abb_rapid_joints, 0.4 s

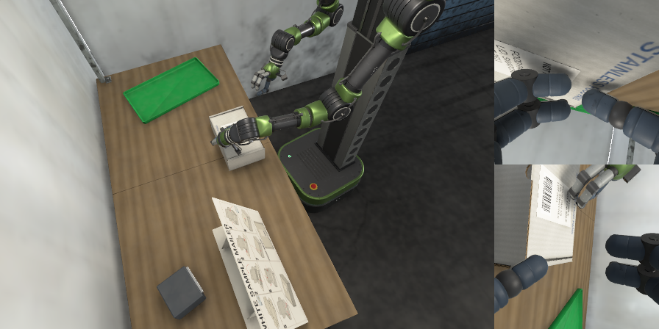R joints -17 -34 138 2 -74 -3, 410 -107 170, 88 33 -34, 32 12 94, 42, tips 0 -30 129, 12 29 131, -12 29 131. L joints -12 19 77 29 -55 -154, 615 -42 89, -12 -70 -71, 98 2 -18, 7, tips 0 13 129, 12 -12 129, -12 -11 131. Torso joints 709. Base. Camera 868 705 1114, -22 -47 -86, -87 50 -5
T_ROB_R: MoveAbsJ [-17.3,-33.9,137.5,1.9,-73.7,-3.3], vmax, fine, tool0;
T_ROB_R: g_MoveTo 41.5;
T_ROB_R: Set_thumb [0.0,-29.9,129.5];
T_ROB_R: Set_index [11.5,28.8,131.0];
T_ROB_R: Set_middle [-11.5,28.7,131.1];
T_ROB_L: MoveAbsJ [-12.3,19.2,77.1,28.5,-55.5,-154.0], vmax, fine, tool0;
T_ROB_L: g_MoveTo 7.4;
T_ROB_L: Set_thumb [0.0,12.6,129.2];
T_ROB_L: Set_index [11.5,-12.4,129.5];
T_ROB_L: Set_middle [-11.5,-11.4,130.8];
Set_torso [709.2];
Set_base [0.0,0.0,0.0];

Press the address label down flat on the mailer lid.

T_ROB_R: MoveAbsJ [-17.3,-34.1,137.7,1.8,-73.7,-3.2], vmax, fine, tool0;
T_ROB_R: Set_thumb [0.0,-29.4,129.5];
T_ROB_R: Set_index [11.5,28.9,130.9];
T_ROB_R: Set_middle [-11.5,28.8,131.0];
T_ROB_L: MoveAbsJ [-8.6,18.3,86.5,28.8,-64.8,-153.1], vmax, fine, tool0;
T_ROB_L: g_MoveTo 16.4;
T_ROB_L: Set_thumb [0.0,17.4,129.2];
T_ROB_L: Set_index [11.5,-16.7,130.8];
T_ROB_L: Set_middle [-11.5,-16.6,130.8];
